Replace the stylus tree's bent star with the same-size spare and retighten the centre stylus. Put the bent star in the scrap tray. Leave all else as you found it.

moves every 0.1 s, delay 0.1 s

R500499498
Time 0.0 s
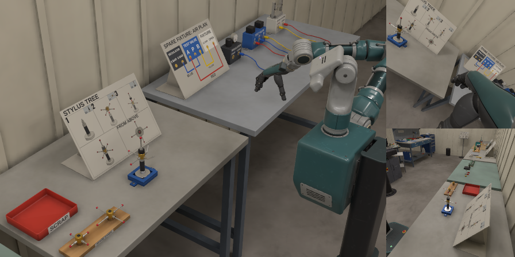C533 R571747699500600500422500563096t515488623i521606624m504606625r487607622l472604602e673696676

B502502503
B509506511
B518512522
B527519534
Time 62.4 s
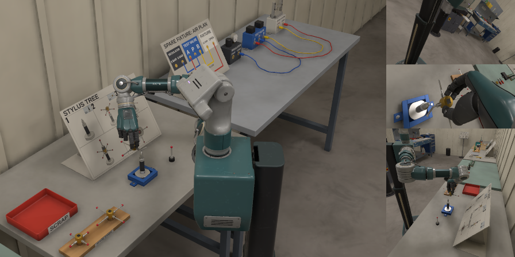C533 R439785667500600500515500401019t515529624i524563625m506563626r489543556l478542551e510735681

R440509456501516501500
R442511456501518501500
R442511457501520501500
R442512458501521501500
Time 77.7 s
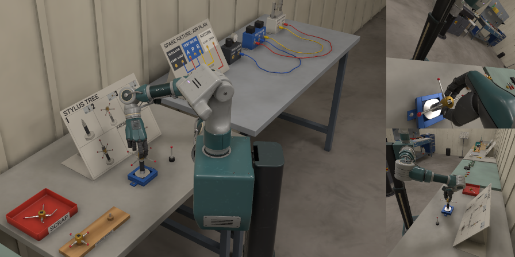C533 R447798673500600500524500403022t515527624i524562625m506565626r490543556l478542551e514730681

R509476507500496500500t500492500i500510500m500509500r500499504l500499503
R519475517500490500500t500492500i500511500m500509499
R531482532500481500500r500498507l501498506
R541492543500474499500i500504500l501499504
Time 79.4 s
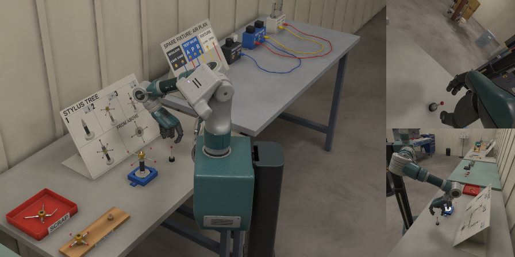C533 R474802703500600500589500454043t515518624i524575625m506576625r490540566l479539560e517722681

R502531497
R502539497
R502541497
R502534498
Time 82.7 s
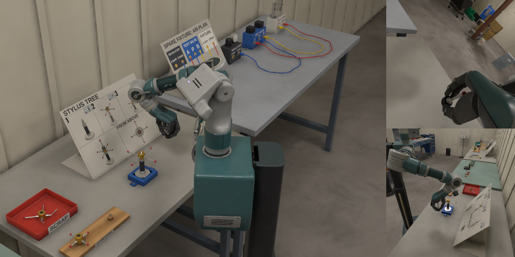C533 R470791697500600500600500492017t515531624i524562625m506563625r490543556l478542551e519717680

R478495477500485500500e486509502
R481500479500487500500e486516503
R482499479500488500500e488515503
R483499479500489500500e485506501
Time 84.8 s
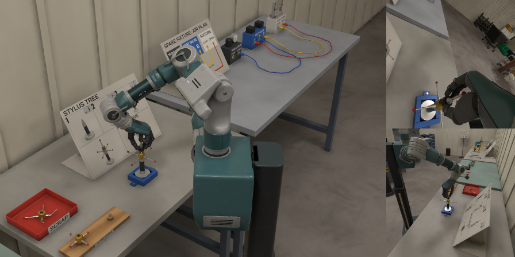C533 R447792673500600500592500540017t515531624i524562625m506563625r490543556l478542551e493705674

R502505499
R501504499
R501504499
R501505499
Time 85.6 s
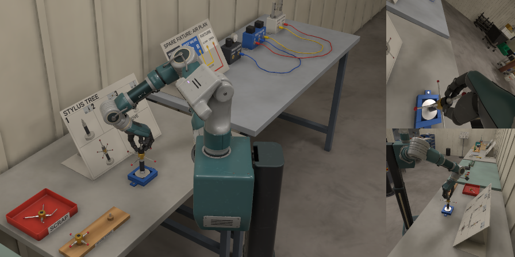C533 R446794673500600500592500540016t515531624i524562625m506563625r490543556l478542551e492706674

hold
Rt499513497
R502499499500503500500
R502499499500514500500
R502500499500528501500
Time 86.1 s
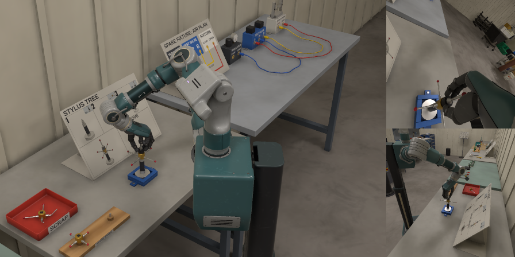C533 R447794673500600500593500538016t514531624i524562625m506563625r490543556l478542551e492706674

R501500499501543501500
R501500499501553500500
R502500498500557500500
R502500498500558501500
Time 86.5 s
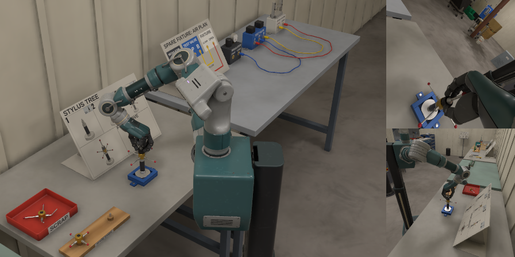C533 R447794673500600500597500477016t514531624i524562625m506563625r490543556l478542551e492708675

R502500498501556501500e529525512
R502501499501553500500t502512496m500492497
R501501498500543500500
R500501497500533501500e528521505
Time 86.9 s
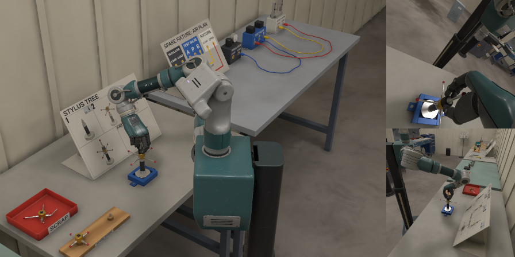C533 R447793673500600500555500416016t514531624i524562625m506563625r490543556l478542551e503717679

R500501496501527500500e517497500
R501501496501526500500e508475496
R502501497501533500500e509461492
R502501498501545501500
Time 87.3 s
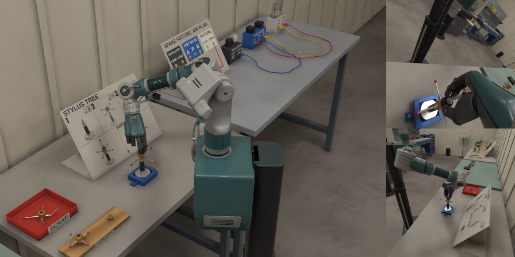C533 R447793673501600500518500402016t515530624i524561625m506562625r490543556l478542551e510717680

R502501499501554501500
R503502499500557500500
R502502498500558500500
R502502497501559500500
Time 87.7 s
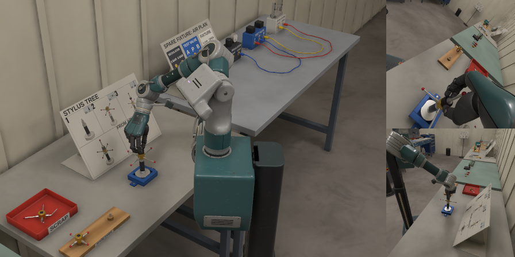C533 R447793673501600499447500415016t515530624i524561625m506562624r490543556l478542551e517700675

R502501497502559500500
R501501497501559500500
R501502498501559500500
R501502498501559500500
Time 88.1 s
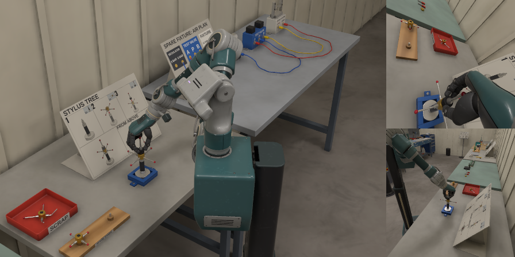C533 R447793673500600499402500481016t514530624i524561625m506562624r490543556l478542551e524687667

R501501498501559499500
R501501498501559499500e470486492
R501501498501559499500
R501501498502559499500e460500500
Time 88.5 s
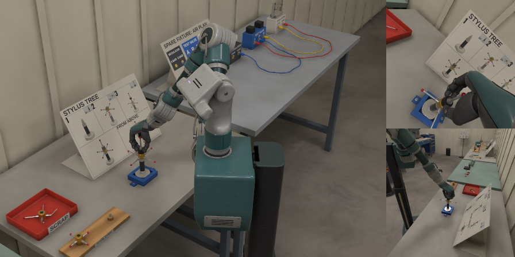C533 R447793673499600499419500559016t514530624i524561625m506562624r490543556l478542551e517679662

R502501498501553498500t501507499i500498500m500497499
R502501498501542498500t499500500i500499500m500499500
R502501497t500499500i500501500m500501500
R502501497500495499500t500498500i500502500m500501500e500500500
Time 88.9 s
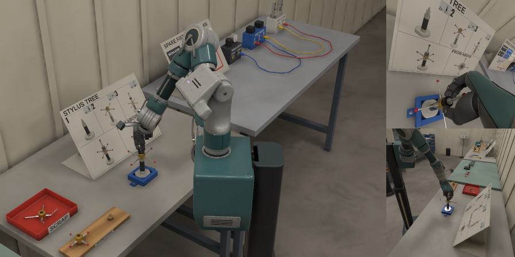C533 R447794673499600500474500596018t514529624i524561625m506563625r490543556l478542551e504680662

R502500497500470500500t501498500i500503500m500502500
R501499497500453500500t500497500i500503500m500502500e529494497
R501499497500444501500t501494500i500507500m500507500r500499504l501498502
R501499498499441501500i500507500m500508500l500499503
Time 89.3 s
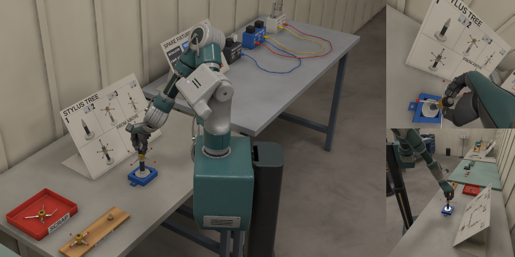C533 R447794673500600500435500576025t514526624i524565625m506566625r490543556l478542551e509679662

R502500498499441500500m500506500r500498507l501498506
R502500498500441500500i500503500m500502500r500500504l500499504
R501500499500441501500m500499500r500500503
R501499500499440501500r500500502l500500502e511529518
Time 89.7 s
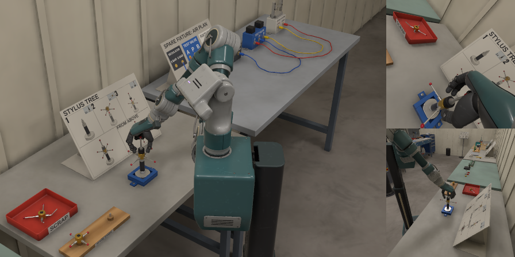C533 R447794673500600500400500505035t515522624i524572625m506573625r490541563l479540557e521681664

R501500500499440500500
R501500500500441500500l500500502
R500499500499441501500r500499501
R500499500499441500500r500499501
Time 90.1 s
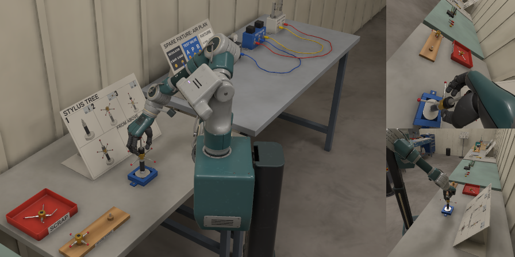C533 R448794673500600501428501430035t515522624i524572625m506572625r490541565l478540559e522692671

R500499500499441500500r500499501
R499499499499441500500
R499499499499449500500e482554516
R500499500500463500500
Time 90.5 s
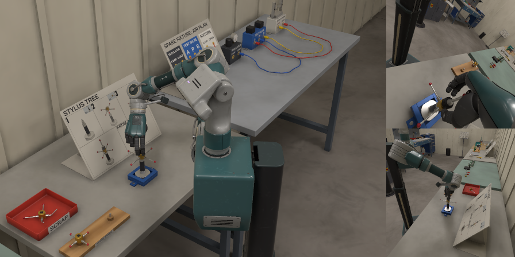C533 R447794673500600500502500400035t515522624i524572625m506572625r490540566l478540559e514708678

R500499500500473500500
R501498499500477500500e492530504
R502499499500478500500e487507500
R502498500500473500500e473476495
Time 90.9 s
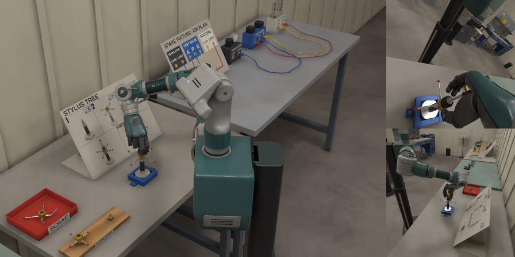C533 R447794673500600500540500408035t515522624i524572625m506572625r490540566l478540559e510724681

R502498498500460500500e460459489
R501498498500448500500
R500499498499442500500
R501499499499441500500
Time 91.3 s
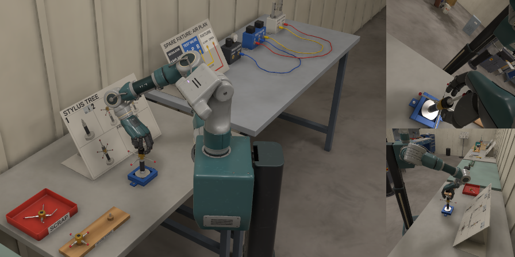C533 R447794673500600500584500446035t515522624i524572625m506572625r490540566l478540559e498711677

R502499499499441500500
R502499499499446500500t500504500i500496500m500496500
R501499499500456500500t500509500i500491500m500490500
R500499499500470500500t500511500i500489500m500489500e503498500
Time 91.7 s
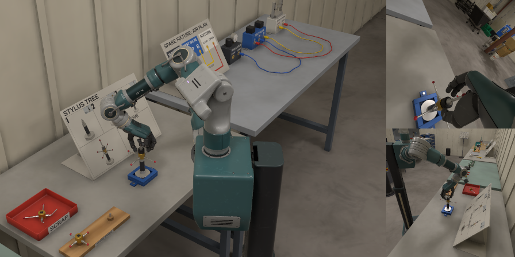C533 R447794673500600499598500521031t515524624i524570625m506570625r490540566l478540559e492705674

R500499499500485500500t500502500i499500500m500499500
Rt501504499i499501500m500501499r500500499l501500499
Rt501509497i499499499m500498498r500500497l501500497
Rt501511497i499496499m500496498
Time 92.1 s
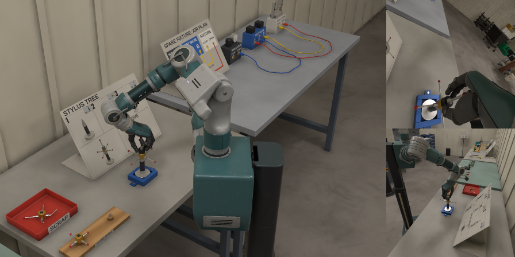C533 R447794673500600500591500540019t516531624i523565625m506565625r490540564l479540558e492705674

Rt501511497i500494499m500493498r500500497
Rt500508498i500495499m499494498r500500497l500500498
R502499499500509500500t500506499i500497499m499495499l501501498
R502499499501521500500r500500497l501501498
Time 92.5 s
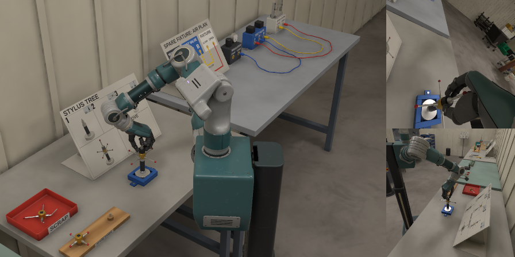C533 R447794673500600500592500540017t516531624i524563625m506564625r490540561l479540555e492705674

R501500499501537500500m500496499r500500497l500501498
R501500498501550500500t501509498m500495499l500500498
R502500498500557500500
R502500499500559500500t501511497i499496500m500494498r500501498l500501498
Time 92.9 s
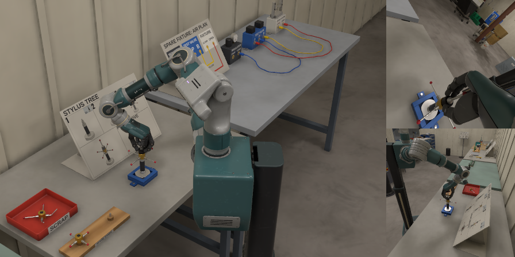C533 R447794673500600500599500485017t515531624i524563624m506564625r491540558l479541553e491706674

R502500499501559501500t501512496i499495499
R502500498501558501500m500493497
R502501497501554500500r499502499e535515508
R501501496500549500500e524494501
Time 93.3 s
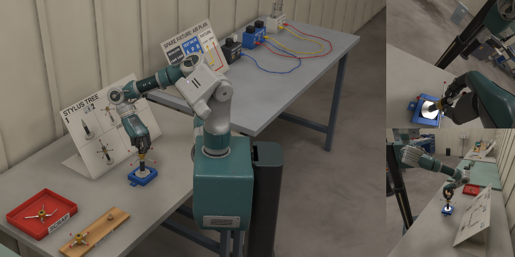C533 R447794673500600500557500418017t516531624i523562625m506563625r491541556l478542551e501714678

R501500497501547500500t500513496m500494498e519475495
R501500497501551500500
R502501498501556500500
R502501498501559500500
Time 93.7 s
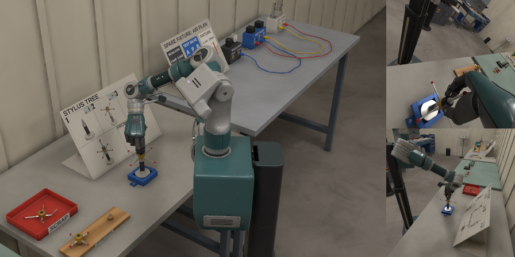C533 R447794673500600500491500400016t515531624i523562625m506563625r490542556l478542551e510706677

R502501498501559500500
R501501498501558500500
R501501498501558500500
R501501497501559500500
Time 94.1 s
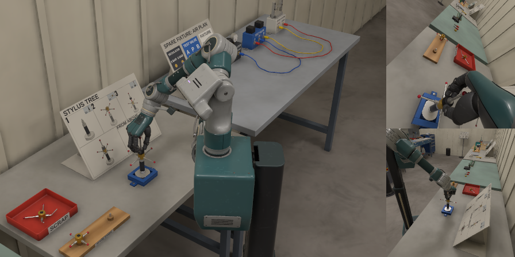C533 R447794673500600500421500439016t515531624i523562625m506563625r490542556l478542551e520692671

R501501497501559500500
R500501497501558500500
R500501498501558499500t502513497i500497499r500501500
R499500498501558499500
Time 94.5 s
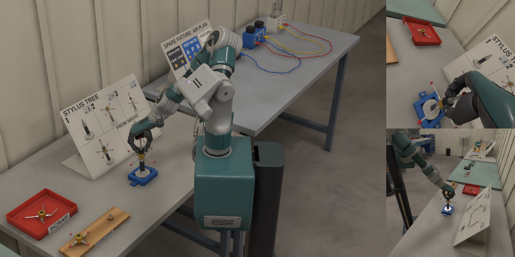C533 R447794673499600499401499516017t514531624i523562625m506563625r490542556l478542551e523683665

R499500498502559499500e471495499
R500501498502558499500
R500501498501555498500t501508497i499498499m500495498e465509507
R500500498500545499500t500502500i500499500m500499500
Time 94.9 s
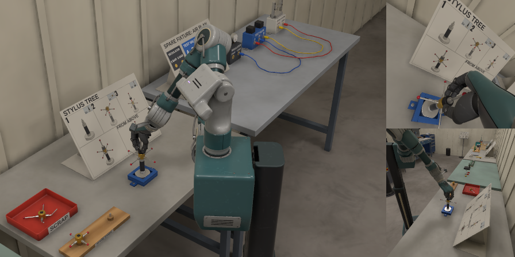C533 R447794673499600500444500583017t515531624i524562625m506564625r490543556l478542551e514681664

R500500497501528499500t499499500i500501500m500501500
R501500497501502499500t500499500m500501500
R501501497500478499500t500498500i500502500m500502500e509493496
R501500498499458500500t500497500i500502500m500502500
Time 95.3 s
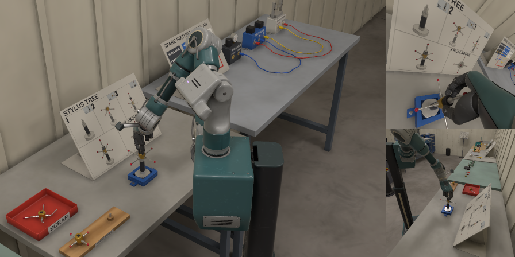C533 R447794673500600500468500595020t515530624i524564625m506565625r490543556l478542551e507684666

R500499497499446501500t500493500i500507500m500507500r500499502l500499501e529489492
R500498497500441501500r500500504l501497503
R501499497500440501500t500495500m500504500r500499504l500498505
R501500498499440501500r500498506l500499503
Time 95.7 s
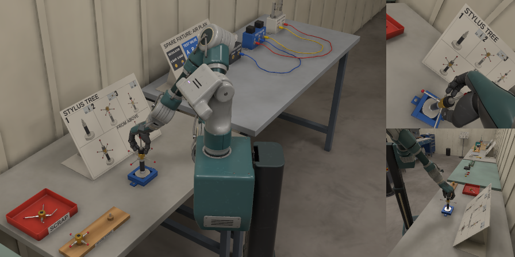C533 R447794673500600500414500550033t514523624i524570625m506572625r490542559l479540553e517680663

R502500499499440500500r500498505l500500502
R502500500500440500500t501499500i500501501r500499504l501500502
R501499499500440501500e499525517
R500499499499440501500r500500502l500500502
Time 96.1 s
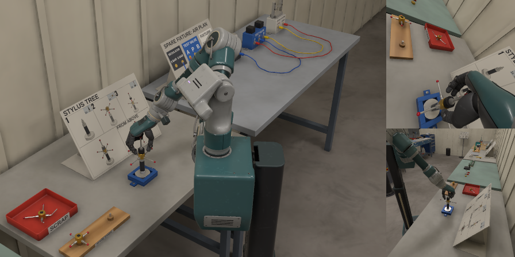C533 R447794673500600500404501471035t515522624i524572625m506572625r490540565l479539557e522685666

R501499500499441500500l500500502
R501500500499441500500
R500500500499441500500l500500502
R500500500499440500500
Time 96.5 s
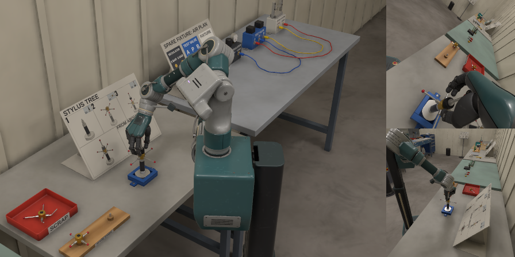C533 R447794673500600500456500410036t515521624i524572626m506572625r490540566l479539559e517696673

R500499501500442500500
R500499501500447500500
R500498500500452500500e475528506
R501498500500452500500
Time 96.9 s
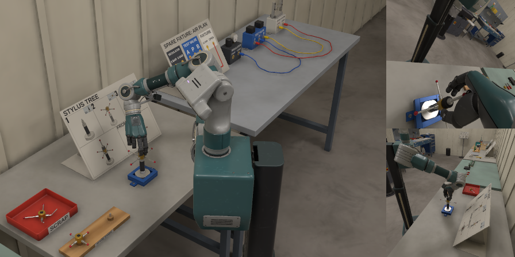C533 R447794673500600500531500405036t515521624i524572626m506572625r490540566l478539560e509712679

R501498499500447500500
R501499498499443500500
R501499498499441499500
R501499499499441499500
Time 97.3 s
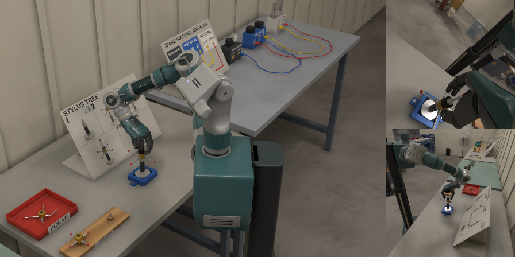C533 R447794673500600500587500452036t515521624i524572626m506572625r490540566l478539560e496711677

R501499499499442500500i500498500
R501499499499449500500t500506500i500492500m500494500
R501498499500459500500t500511500i500488500m500488500
R501499499500474500500t500511500i500493499m500489500
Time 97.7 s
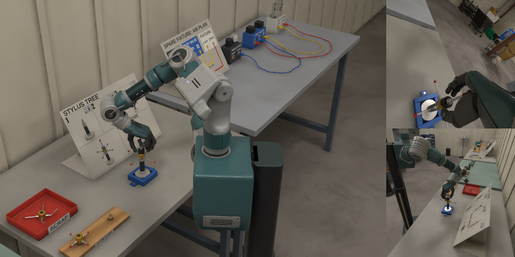C533 R447794673500600499597500525029t515524624i524567626m506569625r490540566l478539560e491705674

Rt500501500i500495499m500495500
Rt500501499m500500499l501500499
Rt500507498i499495499m500498498r500500498l501500498
Rt500514496i499494498m500496498r500500497l501500497
R501499498500503500500t500510498i499496499m500498499r500500497
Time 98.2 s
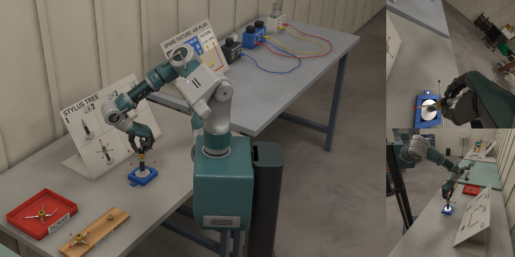C533 R447794673500600500592500540018t516528624i524561625m506562625r490540566l479539559e492703673

R501499499501513500500i499495499m500496499r500500497l501500497
R501499499501525501500r500500497
R501499499501541501500r500500497l500500498
R502500499500552500500r500500497l500500498
